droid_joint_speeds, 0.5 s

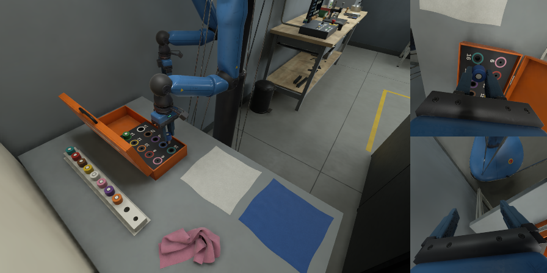R joints -3 -41 137 0 -96 3, 190 -211 132, 0 0 -100, 0 100 0, 94. L joints 13 -13 122 -1 -109 -78, 340 277 143, 0 1 -100, 91 42 1, 31. Torso joints 845. Base. Camera 474 871 701, -33 -64 -69, -90 43 4

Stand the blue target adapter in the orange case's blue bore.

[0.00, -0.01, 0.00, 0.00, 0.01, 0.00, 0.00, -0.28, 0.00, -0.18, 0.00, 0.18, 0.28, 1.00, 0.000, 0.000, 0.000, 0.000]
